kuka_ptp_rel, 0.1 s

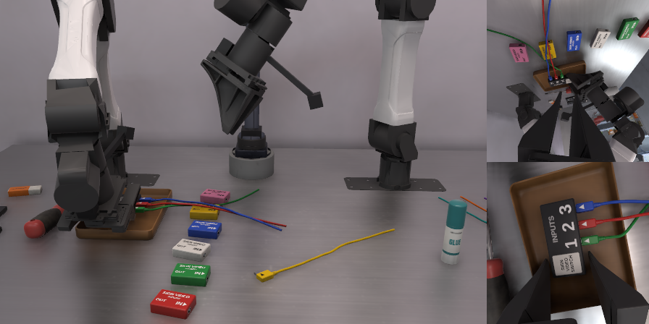R joints 12 22 110 68 84 13, 268 -227 18, -35 3 -94, 4 100 1, 58. L joints 58 0 97 51 77 -50, 257 -23 175, 9 -56 -82, 91 -29 30, 19. Camera 1056 42 396, -94 -5 -33, -6 100 0

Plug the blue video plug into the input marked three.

R: PTP_REL {A1 -0.01, A2 -1.28, A3 -1.46, A4 2.20, A5 0.07, A6 0.00}
L: GRIP(19.2)
